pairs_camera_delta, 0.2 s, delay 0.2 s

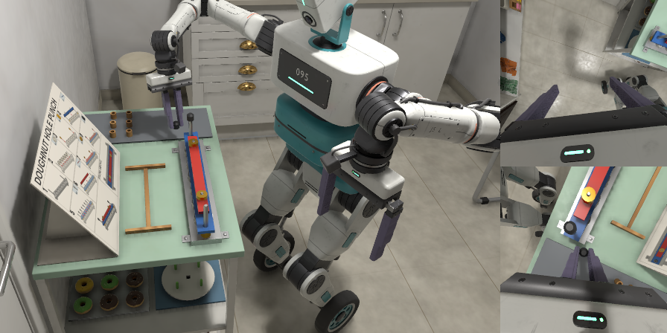R -236 -138 1548, 7 89 45, -88 27 -39, 21. L 188 120 927, -6 77 64, -61 -53 59, 128. Base. Camera 972, 6 -77 -64

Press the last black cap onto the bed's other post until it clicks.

R: position x=-6 y=+42 z=-84 rotation rx=-1.0 ry=+2.2 rz=+2.3 grip=-11 | L: position x=+0 y=+0 z=+0 rotation rx=+0.1 ry=+0.0 rz=+0.0 | base forward=+0 left=+0 turn_left=+0.0
